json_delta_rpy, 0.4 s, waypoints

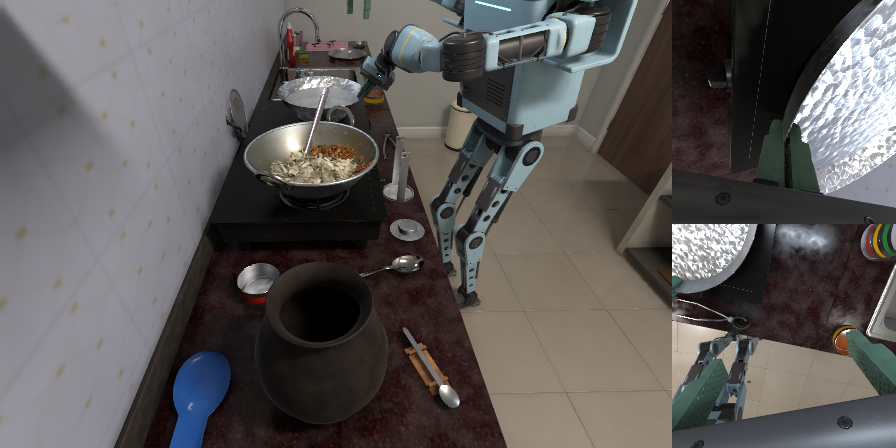R 402 -360 1222, 1 0 -100, 17 -99 0, 110. L 456 -150 1001, 42 -40 -82, 81 -25 53, 3. Base. Camera 916 1062 1453, -22 -75 -62, -96 29 -1

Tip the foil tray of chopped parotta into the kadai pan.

{"right": {"position": {"x": 0.1, "y": -0.2, "z": -0.3}}, "left": {"position": {"x": 0.2, "y": -0.2, "z": -32.1}, "rotation": {"roll": 0.0, "pitch": -0.1, "yaw": 0.0}, "grip": 0.00}}
